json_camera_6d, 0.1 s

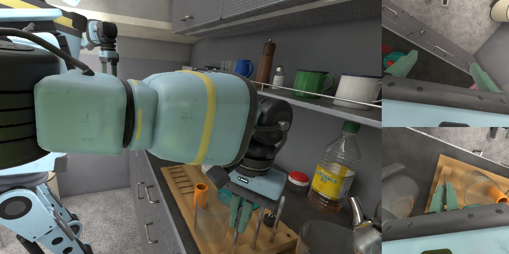R 91 181 376, -8 94 33, -80 -25 54, 7. L -392 -237 953, -8 94 32, -66 -29 70, 110. Base. Camera 402, 8 -94 -32
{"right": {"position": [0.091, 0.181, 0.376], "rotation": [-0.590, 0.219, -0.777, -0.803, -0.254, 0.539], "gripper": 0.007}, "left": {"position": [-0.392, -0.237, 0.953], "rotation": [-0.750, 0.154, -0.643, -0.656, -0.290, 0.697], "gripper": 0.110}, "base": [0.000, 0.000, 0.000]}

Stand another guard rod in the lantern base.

{"right": {"position": [0.092, 0.163, 0.370], "rotation": [-0.590, 0.219, -0.777, -0.803, -0.254, 0.539], "gripper": 0.000}, "left": {"position": [-0.392, -0.237, 0.953], "rotation": [-0.750, 0.154, -0.643, -0.656, -0.290, 0.697], "gripper": 0.110}, "base": [0.000, 0.000, 0.000]}
